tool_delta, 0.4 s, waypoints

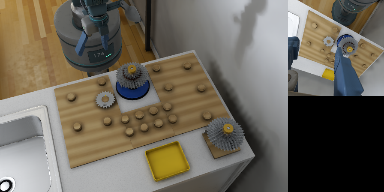R -156 861 796, 0 100 0, 88 0 47, 90. Base. Camera 1160, 0 84 55, 100 0 0

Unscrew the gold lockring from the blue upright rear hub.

R474537527497499553500
